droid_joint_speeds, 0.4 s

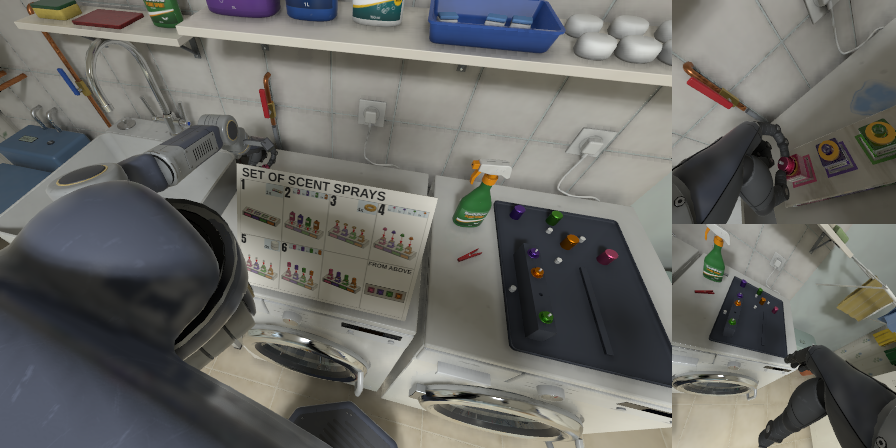R joints 96 49 -58 131 61 -101 10, 344 -341 255, 0 0 -100, 100 0 0, 96, tips 15 -12 123, 21 106 124, 4 106 125, -13 107 122, -28 104 102. L joints 82 74 -96 54 85 -39 -8, 480 640 83, 0 0 -100, -93 -37 0, 4, tips 9 -33 107, 25 -59 108, 7 -45 69, -10 -42 62, -22 -41 56. Torso joints 673. Base. Head 39 52. Camera 90 48 677, 48 39 -79, 63 -78 0

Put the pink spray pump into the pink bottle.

[0.00, 0.00, 0.00, 0.00, 0.00, 0.00, 0.00, 0.00, 0.000, 0.000, 0.000, 0.000, 0.000, 0.000, 0.000, 0.000, 0.000, 0.000, 0.000, 0.000, 0.000, 0.000, 0.000, 0.00, 0.00, 0.00, 0.00, 0.00, 0.00, 0.00, 0.92, -0.015, 0.027, 0.007, 0.016, -0.024, 0.007, 0.000, 0.000, 0.000, 0.000, 0.000, 0.000, 0.000, 0.000, 0.000, 0.000, 0.000, 0.000, 0.000, 0.00, 0.00]
